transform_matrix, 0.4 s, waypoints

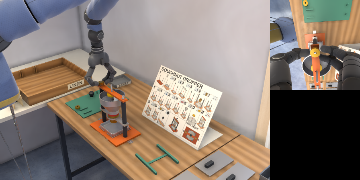R 612 -95 243, 0 -2 -100, 98 -19 1, 28, tips 0 -26 158, 15 25 160, -15 24 160. Base. Camera -269 -1366 1036, 58 66 -48, 74 -67 -3
matrix: 0.188 0.982 0.002 0.612 0.982 -0.188 -0.022 -0.095 -0.021 0.006 -1.000 0.243; gripper: 0.028; thumb: 0.000 -0.026 0.158; index: 0.015 0.025 0.160; middle: -0.015 0.024 0.160
base: 0.000 0.000 0.000

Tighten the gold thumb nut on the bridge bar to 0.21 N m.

matrix: 0.188 0.982 0.001 0.611 0.982 -0.188 -0.020 -0.095 -0.020 0.005 -1.000 0.242; gripper: 0.019; thumb: 0.000 -0.021 0.158; index: 0.015 0.020 0.160; middle: -0.015 0.019 0.160
